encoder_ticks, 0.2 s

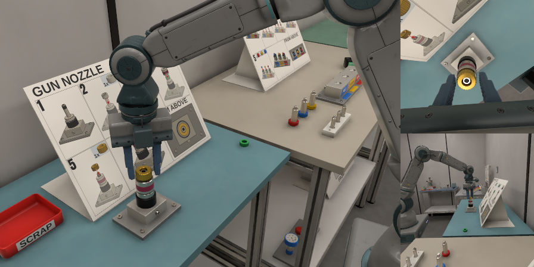R joints 9 26 28 93 -12 64 -111, 567 104 119, 0 1 -100, -73 -68 -1, 40. Torso joints 433. Camera 206 574 547, 39 -77 -51, -89 -45 0
2154,2341,2365,3108,1906,2775,783,40,433

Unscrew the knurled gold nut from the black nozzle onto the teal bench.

2105,2330,2298,3111,1937,2767,1071,40,433
